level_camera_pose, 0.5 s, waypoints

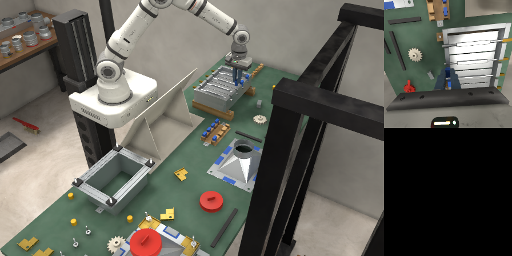R 199 887 1407, 0 100 0, -84 0 54, 11. Base. Camera 1051, -1 64 77, 100 1 0
R550722602500600500416500554011 B500500500

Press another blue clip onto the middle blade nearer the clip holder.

R550725602500600500416500554000
